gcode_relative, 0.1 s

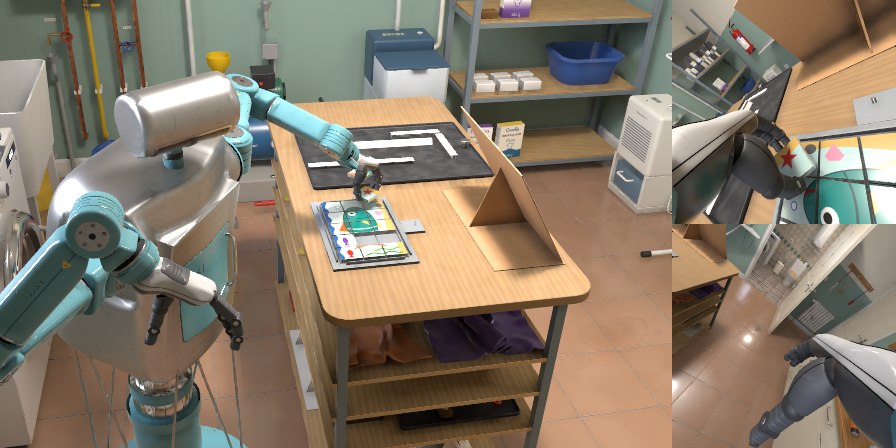R 361 -400 363, 0 0 -100, 92 38 0, 96, tips 15 -12 123, 21 106 124, 4 106 125. L 289 632 60, 2 7 -100, -34 -94 -7, 50, tips 15 -15 124, 24 -80 125, 6 -81 125. Base. Camera 823 -1108 1050, -29 81 -52, 94 35 2

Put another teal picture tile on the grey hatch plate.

T2 G91 G1 X17.5 Y-19.3 Z-0.9 A0.2 B-0.2 C-5.8 S35.5
T2 M100 (thumb) 1.6 -0.3 0.1
T2 M100 (index) -0.3 1.1 0.2
